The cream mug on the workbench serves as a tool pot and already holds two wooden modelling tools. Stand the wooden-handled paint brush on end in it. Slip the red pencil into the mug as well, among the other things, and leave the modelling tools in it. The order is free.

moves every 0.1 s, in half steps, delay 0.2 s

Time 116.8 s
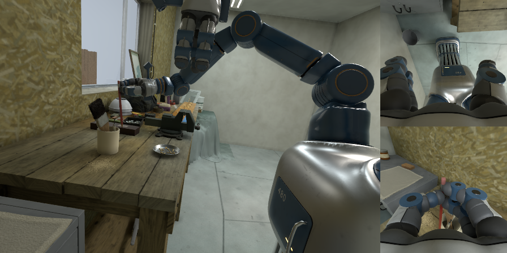C514 R445520424413513453451490587000t500490608i515508612m484507612e544460428 L503497342500600500507500600115t500572616i515429617m485429617e566424301

R505476544487516509500
R505480534489512506500
R503486524493510506500
R502492512
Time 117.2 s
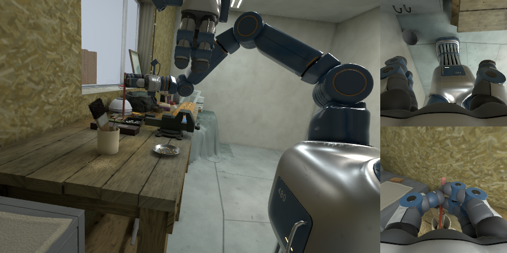C514 R445514434407503464464497593000t500490608i515508612m484507612e548459433 L503497342500600500507500600115t500572616i515429617m485429617e566424301

hold
hold
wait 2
R482502500498500500500
R461502498
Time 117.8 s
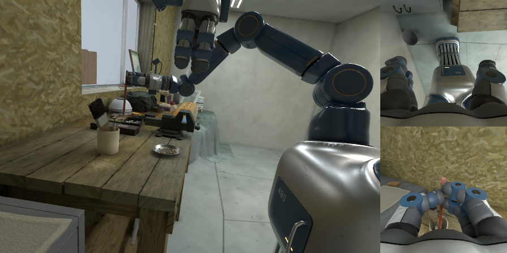C514 R446513437405499468468500595000t500490608i515508612m484507612e549459434 L503497342500600500507500600115t500572616i515429617m485429617e566424301

R449504498496498501500e471538488
R442508497
R448524496498500502500
R460542496498500502500
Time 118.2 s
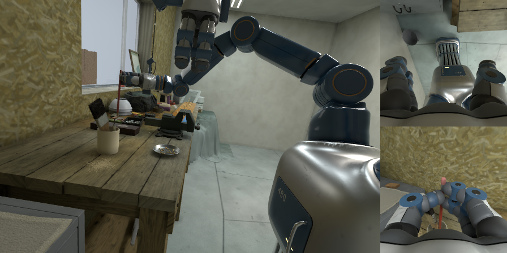C514 R438513437406499467467501594000t500490608i515508612m484507612e545464432 L503497342500600500507500600115t500572616i515429617m485429617e566424301

R478560500
R494570501498500500500
R502572500
R502566500
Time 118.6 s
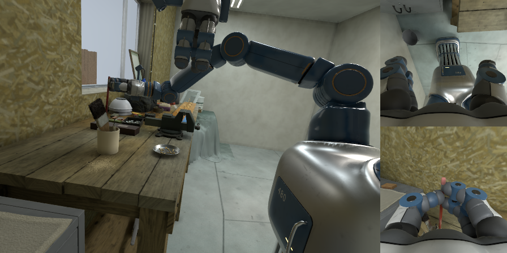C514 R429522436406497467467502594000t500490608i515508612m484507612e539478431 L503497342500600500507500600115t500572616i515429617m485429617e566424301

R502560500
R502552500
R500544500
R500538500
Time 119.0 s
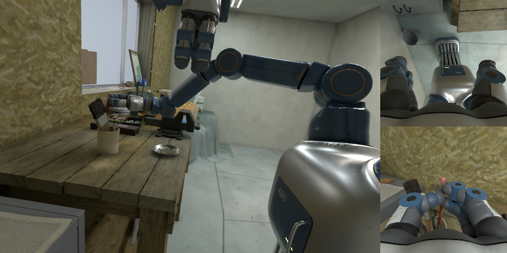C514 R429537436406497467467503594000t500490608i515508612m484507612e536490432 L503497342500600500507500600115t500572616i515429617m485429617e566424301

R502530500
R502522500
R502510500
R502504500
